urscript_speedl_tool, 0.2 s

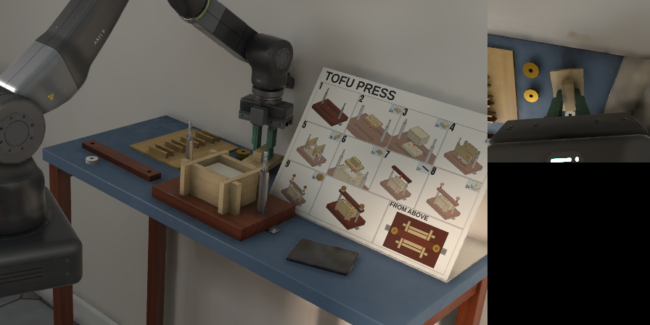R 87 648 1608, 0 100 0, 87 0 -49, 21. Camera 698, 3 39 92, 100 -7 0

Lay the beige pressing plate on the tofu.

speedl(in_tool([-0.049, 0.005, -0.203, 0.00, 0.01, -0.34]), a=5)
rq_move(255)
